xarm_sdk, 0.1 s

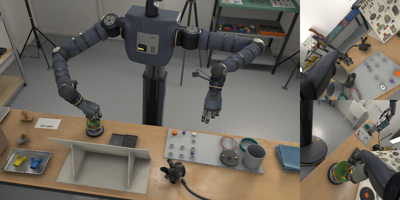R 488 -188 103, 0 0 -100, -27 96 0, 20, tips 15 27 124, 24 63 125, 6 61 126, -10 41 66, -21 39 60. L 441 380 233, 0 0 -100, -100 0 0, 31, tips 15 -24 125, 24 -70 126, 6 -70 125, -10 -40 66, -21 -39 59. Base. Camera 1375 335 1112, -73 -18 -66, -26 96 3
right.set_servo_cartesian([488.4, -187.7, 102.8, -179.9, -0.1, -164.1])
right.set_gripper_position(177)
right.move_thumb(14.7, 27.1, 124.4)
right.move_index(23.7, 62.8, 125.4)
right.move_middle(5.9, 61.2, 125.5)
right.move_ring(-9.6, 40.5, 65.7)
right.move_little(-21.2, 39.3, 59.9)
left.set_servo_cartesian([441.3, 380.3, 233.3, -180.0, 0.0, -90.2])
left.set_gripper_position(273)
left.move_thumb(15.4, -24.1, 124.7)
left.move_index(24.0, -69.8, 125.7)
left.move_middle(6.3, -70.0, 125.2)
left.move_ring(-10.2, -40.0, 66.1)
left.move_little(-21.1, -38.7, 59.3)
base.move(0.0, 0.0, 0.0)

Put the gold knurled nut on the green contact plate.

right.set_servo_cartesian([487.6, -189.4, 101.7, -179.9, -0.1, -188.1])
right.set_gripper_position(162)
right.move_thumb(14.7, 29.1, 124.4)
right.move_index(23.7, 61.8, 125.4)
right.move_middle(5.9, 60.2, 125.5)
right.move_ring(-9.6, 40.7, 65.7)
right.move_little(-21.0, 39.3, 60.0)
left.set_servo_cartesian([440.2, 379.4, 233.9, -179.9, 0.1, -90.2])
left.set_gripper_position(269)
left.move_middle(6.2, -70.0, 125.2)
left.move_ring(-9.8, -40.7, 66.5)
left.move_little(-20.8, -38.7, 59.3)
